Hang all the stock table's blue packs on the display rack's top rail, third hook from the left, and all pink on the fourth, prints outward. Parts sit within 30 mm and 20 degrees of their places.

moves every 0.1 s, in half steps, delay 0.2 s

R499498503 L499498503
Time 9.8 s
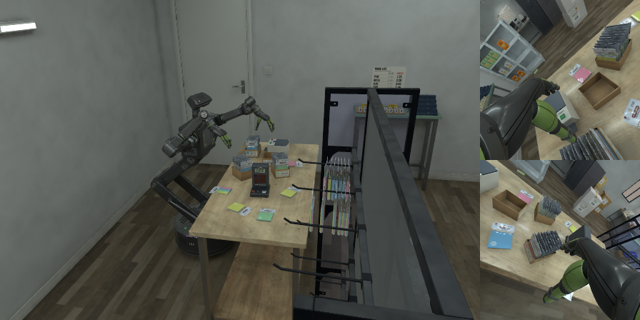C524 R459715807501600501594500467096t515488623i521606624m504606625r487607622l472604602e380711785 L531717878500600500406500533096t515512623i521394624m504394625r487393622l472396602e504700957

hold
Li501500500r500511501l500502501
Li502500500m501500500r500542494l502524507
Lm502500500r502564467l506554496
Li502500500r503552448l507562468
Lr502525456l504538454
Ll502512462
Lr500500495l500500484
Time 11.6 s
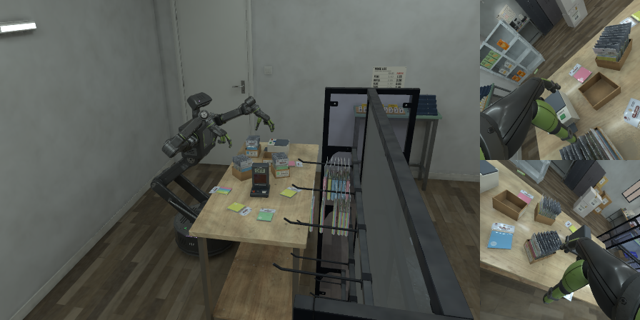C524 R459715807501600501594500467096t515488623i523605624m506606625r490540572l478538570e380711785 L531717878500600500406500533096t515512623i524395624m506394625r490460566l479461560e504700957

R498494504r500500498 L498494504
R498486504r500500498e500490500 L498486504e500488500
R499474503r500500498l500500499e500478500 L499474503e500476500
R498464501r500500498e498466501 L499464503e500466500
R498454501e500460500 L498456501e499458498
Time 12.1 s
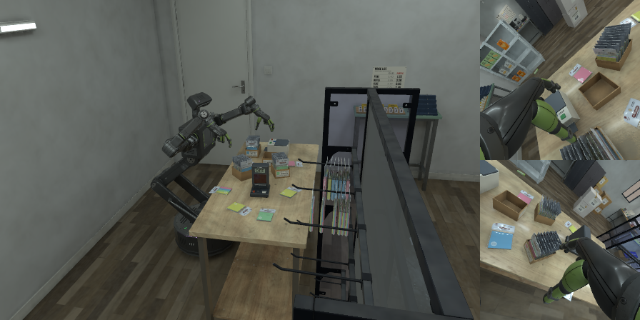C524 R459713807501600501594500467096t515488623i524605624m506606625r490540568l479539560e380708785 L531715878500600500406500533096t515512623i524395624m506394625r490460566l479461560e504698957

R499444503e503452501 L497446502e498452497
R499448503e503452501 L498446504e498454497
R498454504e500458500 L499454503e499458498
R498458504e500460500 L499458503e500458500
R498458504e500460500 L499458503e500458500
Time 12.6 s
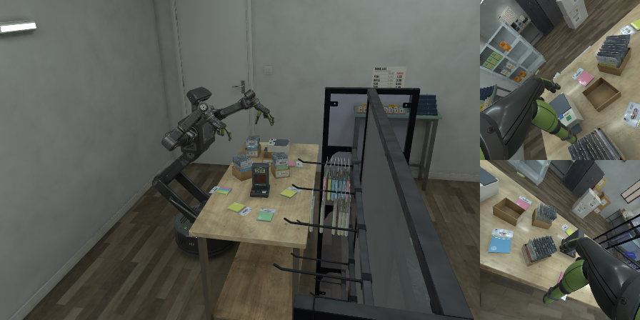C524 R459701807501600501594500467096t515488623i524605624m506606625r490540566l479539559e381696786 L531703878500600500406500533096t515512623i524395624m506394625r490460566l479461560e503686957

R499456503e500460500 L498456504e500458500
R499458503e498460501 L498458504e500460500
R498458504e498460501 L498458504e499460498
R498458504e500464500 L499460503e501462497
R498458504e500462500 L499458503e501462497
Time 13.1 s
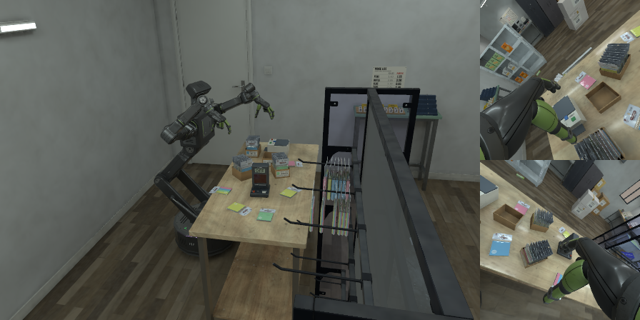C524 R459690807501600501594500467096t515488623i524605624m506606625r490540566l479539559e380685786 L531692878500600500406500533096t515512623i524395624m506394625r490460566l479461560e503674957

R498462501e499464498 L499462503e502462499
R498456501e500460500 L498458504e500458500
R499456503e500460500 L498458504e500460500
R498458504e500460500 L498458504e501460497
R498456504e500460500 L498456504e501460497
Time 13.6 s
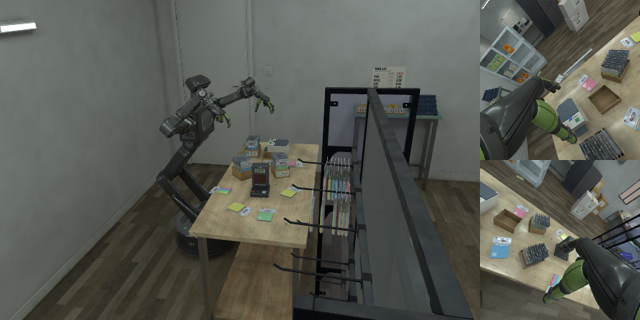C524 R459679807501600501594500467096t515488623i524605624m506606625r490540566l479539559e381674785 L531681878500600500406500533096t515512623i524395624m506394625r490460566l479461560e503663957

R498458504e500460500 L499458503e499460498
R498466504e497466499 L498466501e502464499
R498476504e494474499 L498476504e503472501
R499488503 L498488504
hold
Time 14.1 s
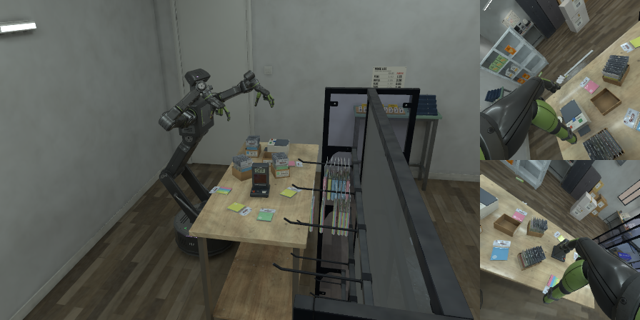C524 R459669807501600501594500467096t515488623i524605624m506606625r490540566l479539559e380664785 L531671878500600500406500533096t515512623i524395624m506394625r490460566l479461560e504654957

hold
hold
hold
R509488511502496492500 L519492511490498499500
R525478520504492483500 L542488521480498499500
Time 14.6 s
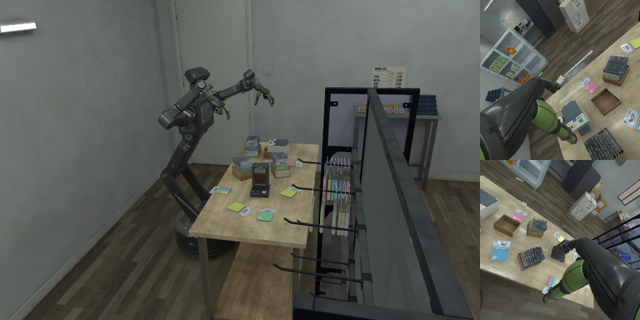C524 R459669807501600501594500467096t515488623i524605624m506606625r490540566l479539559e380664785 L531670878500600500406500533096t515512623i524395624m506394625r490460566l479461560e504653957

R537468528505490475500 L564484532467496497500
R546460534507486467500 L580480543459494496500
R544454536509484463500 L595474558455492493500
R541452533509484463500 L597470566454490492500
R536450534510486465500 L593468573455490489500
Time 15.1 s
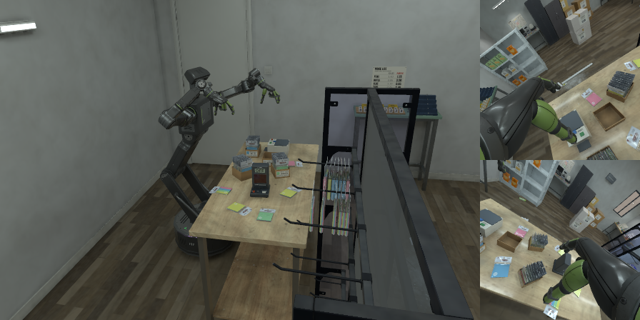C524 R468661813521598507595481476096t515488623i524605624m506606625r490540566l479539559e381664785 L547667884503597475405511528096t515512623i524395624m506394625r490460566l479461560e506661972

R533446533510486465500 L588468581457488485500
R529442534509484463500 L581466593460488483500
R525440534509484463500 L571466599464488481500
R519440533509486463500 L562466603465486480500
R515438533509486463500 L555468607468486480500
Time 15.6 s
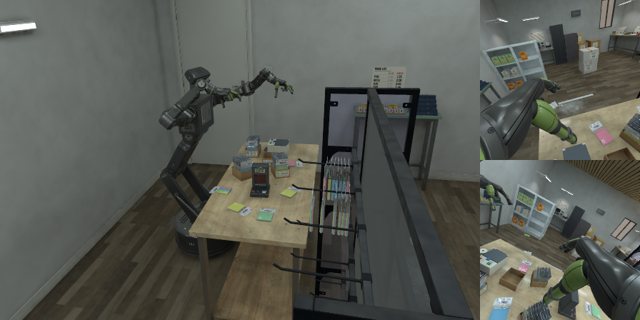C524 R479647822550584520587452486096t515488623i524605624m506606625r490540566l479539559e381665785 L572657905518578441405530511096t515512623i524395624m506394625r490460566l479461560e504672991

R509436532509484463500e498498501 L547468610470486479500
R505436530510484465500e497500499 L540468610473486480500
R498434530509484463500 L531472606477486479500
R494436528509484466500 L523476595481488481500
R492446522508488471500 L515480571486490485500
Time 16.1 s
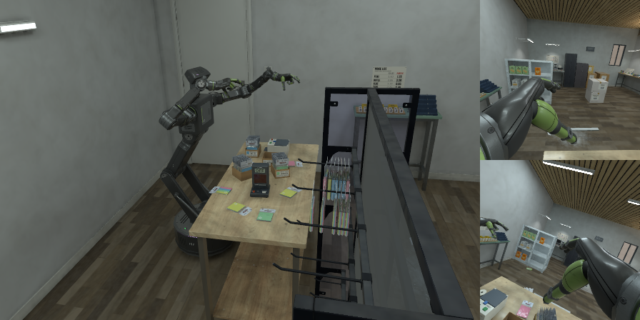C524 R483629831571561536568427492096t515488623i524605624m506606625r490540566l479539559e381665785 L587648933540554426413548488096t515512623i524395624m506394625r490460566l479461560e497680999

R494458516506490477500 L510484553491494489500
R495478508504494488500 L503492527496496493500
hold
hold
L497496499
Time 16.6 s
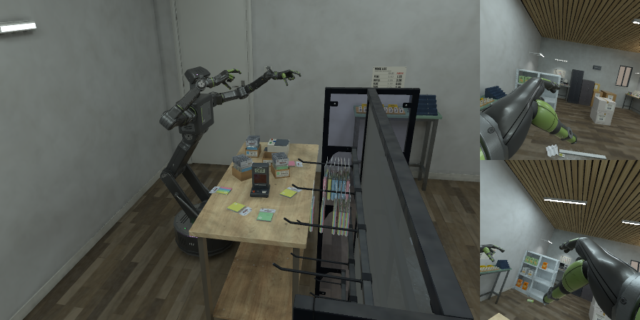C524 R483618836577544545553415493096t515488623i524605624m506606625r490540566l479539559e382665785 L591645948550542424420555478096t515512623i524395624m506394625r490460566l479461560e494682999

hold
hold
R497496502
R494496502 L496494500
hold
hold
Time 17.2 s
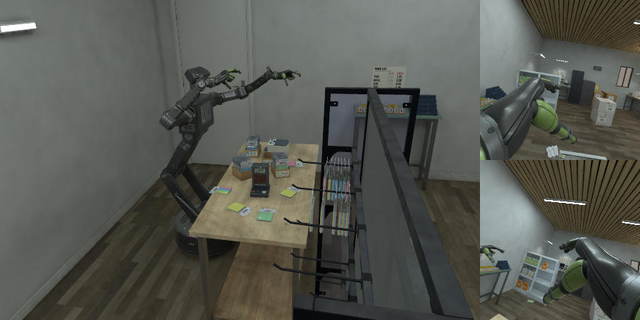C524 R482618836577544545553415493096t515488623i524605624m506606625r490540566l479539559e382665785 L591644948550542424420555477096t515512623i524395624m506394625r490460566l479461560e494682999

hold
hold
R498498504502500499500
R497494507507496500500
R494492513514492503500
R492488522519488504500
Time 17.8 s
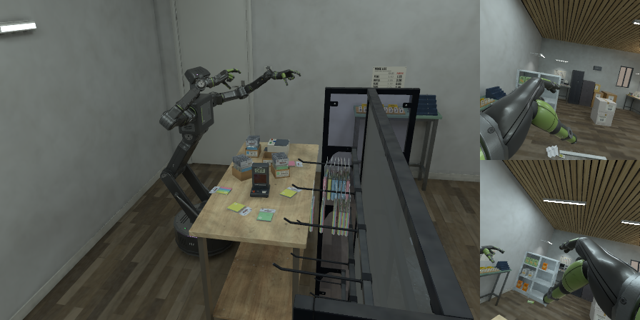C524 R482617837577543547553415491096t515488623i524605624m506606625r490540566l479539559e382665785 L591644948550542424420555477096t515512623i524395624m506394625r490460566l479461560e494682999

R492482529528482506500
R490476533539478508500e506490501
R487472535545474511500e504488502
R482466535552470514500
R483460533560466516500
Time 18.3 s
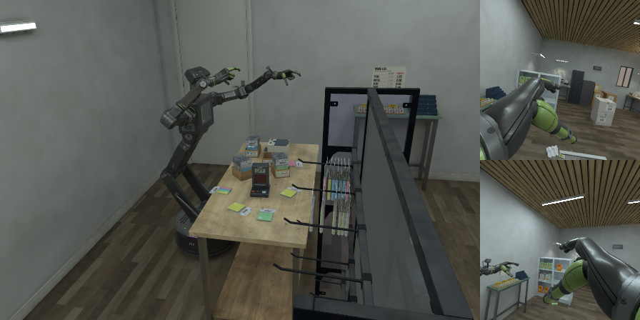C524 R480612845564531571561424478096t515488623i524605624m506606625r490540566l479539559e383663785 L591644948550542424420555478096t515512623i524395624m506394625r490460566l479461560e494682999

R484452530568462520500
R485446524575458523500
R485440514580456527500
R489438502584454531500
R496438491591452534500
